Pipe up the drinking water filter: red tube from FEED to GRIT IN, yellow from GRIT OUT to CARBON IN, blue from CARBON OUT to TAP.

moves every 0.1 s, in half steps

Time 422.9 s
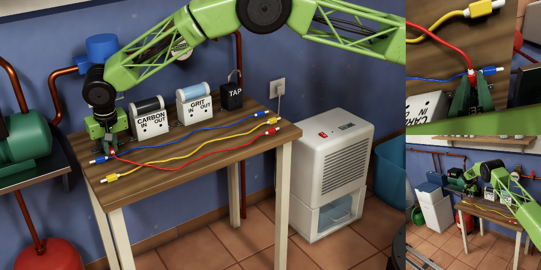C531 R414670506490598518412500452015e526562492

hold
hold
hold
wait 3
R502500508
R503502517502500501500
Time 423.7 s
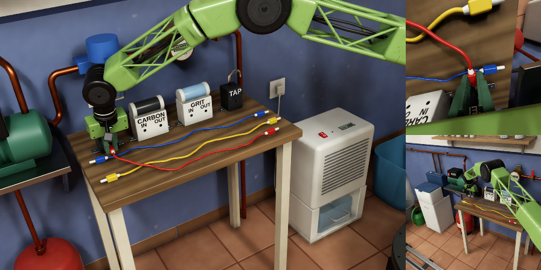C531 R414670508490598519412500453015e526562492

R501502520
R498500518
R494500520
R491500521
R488502521
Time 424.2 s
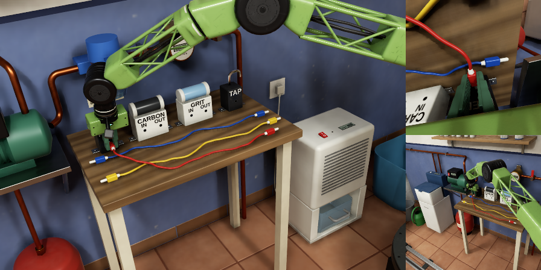C531 R413671512489598519412500453015e526563495

R488500521
R488500521
R490500519
R489500517502500501500
hold
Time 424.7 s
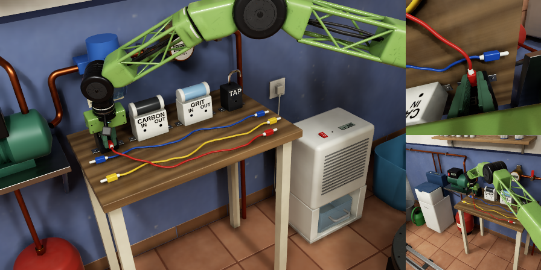C531 R411670515490598519412500453015e525567497

hold
R498500503
R499500497
R502500497
hold
